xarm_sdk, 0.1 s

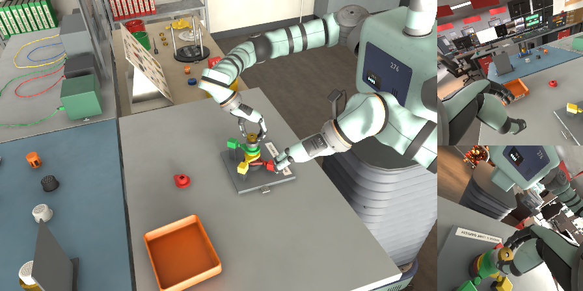R 476 -42 128, -1 2 -100, -82 58 2, 26, tips 14 20 105, 20 58 105, 6 59 105. L 478 205 241, 8 -46 -88, -98 -18 0, 42, tips 13 -12 104, 20 -66 105, 5 -66 105. Base. Camera 736 683 754, -16 -74 -65, -96 27 -7
right.set_servo_cartesian([475.6, -41.8, 128.4, 179.0, 0.4, -125.2])
right.set_gripper_position(269)
right.move_thumb(13.5, 20.1, 104.6)
right.move_index(20.4, 57.8, 105.0)
right.move_middle(5.6, 58.7, 105.2)
left.set_servo_cartesian([477.8, 205.1, 241.1, 179.8, -27.9, -79.7])
left.set_gripper_position(439)
left.move_thumb(12.9, -12.0, 104.4)
left.move_index(19.8, -66.2, 105.2)
left.move_middle(5.3, -66.3, 104.9)
base.move(0.0, 0.0, 0.0)

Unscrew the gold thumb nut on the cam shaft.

right.set_servo_cartesian([474.7, -41.0, 128.4, 179.7, -0.1, -128.8])
right.set_gripper_position(287)
right.move_thumb(12.4, 20.1, 104.5)
right.move_index(20.4, 60.3, 105.0)
right.move_middle(5.6, 61.2, 105.1)
left.set_servo_cartesian([477.4, 205.7, 241.2, 179.8, -28.0, -79.8])
left.set_gripper_position(443)
left.move_thumb(13.1, -11.7, 104.4)
left.move_index(19.8, -67.0, 105.1)
left.move_middle(5.2, -66.5, 104.9)
